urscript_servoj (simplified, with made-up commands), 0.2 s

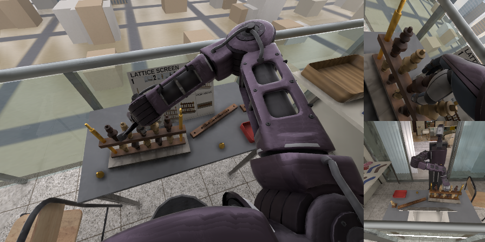R joints 103 18 -113 123 50 -64 93, 423 66 204, 0 0 -100, 89 45 0, 48, tips 12 10 105, 17 72 106, 3 69 106, -10 63 103, -23 62 92. Torso joints 712. Base. Head -15 54. Camera 122 -20 623, 56 -15 -81, -25 -97 0
servoj([1.8003, 0.3059, -1.9665, 2.1490, 0.8770, -1.1200, 1.6250])
rq_move(103)
set_thumb([0.012, 0.010, 0.105])
set_index([0.017, 0.072, 0.106])
set_middle([0.003, 0.069, 0.106])
set_ring([-0.010, 0.063, 0.103])
set_little([-0.023, 0.062, 0.092])
set_torso([0.712])
set_base([0.000, 0.000, 0.0000])
set_head([-0.2548, 0.9489])

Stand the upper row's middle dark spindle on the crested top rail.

servoj([1.7915, 0.3055, -1.9731, 2.1490, 0.8620, -1.1200, 1.6320])
set_thumb([0.012, 0.009, 0.105])
set_ring([-0.011, 0.064, 0.103])
set_little([-0.023, 0.062, 0.091])
set_base([0.000, 0.000, -0.0002])
